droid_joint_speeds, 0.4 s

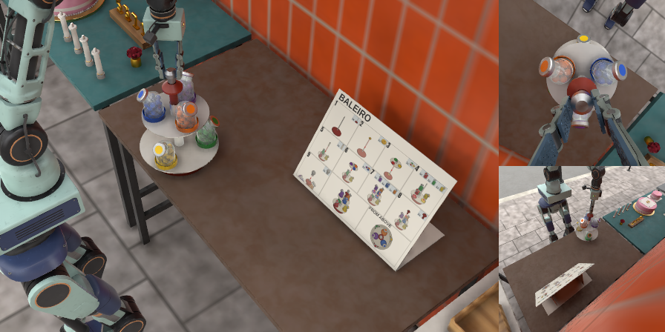R joints -1 18 14 105 -5 58 148, 476 99 334, 0 0 -100, -76 66 0, 32. Torso joints 407. Base. Camera -138 -1107 1463, 39 53 -75, 81 -59 0

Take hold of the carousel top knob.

[-0.01, 0.00, -0.02, 0.00, 0.02, 0.00, 0.11, 0.69, 0.000, 0.000, 0.000, 0.000]
